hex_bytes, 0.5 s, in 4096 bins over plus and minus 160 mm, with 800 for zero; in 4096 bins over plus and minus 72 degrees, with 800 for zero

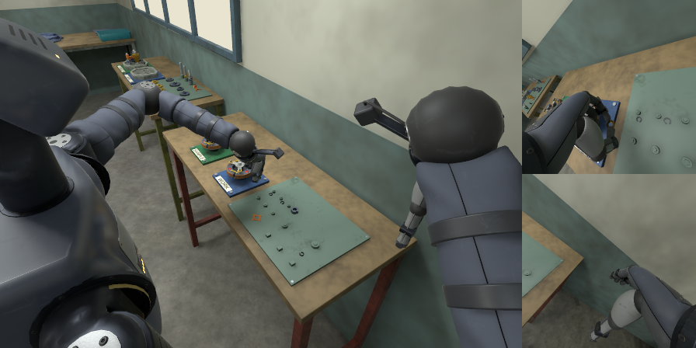R 248 316 302, 0 100 0, 83 0 56, 96, tips 15 -12 123, 21 106 124, 4 106 125, -13 107 122, -28 104 102. L -12 603 791, 0 100 0, -27 0 -96, 5, tips 18 -32 108, 19 -59 109, 7 -45 62, -10 -43 56, -22 -42 51. Base. Camera 672, 0 60 80, 100 0 0

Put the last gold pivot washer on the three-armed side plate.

8008008008008008000008008008008008008008008008008008008008008008005233BE7477FD7FE842FFF800800800800800800800800800800800800800800800800800800
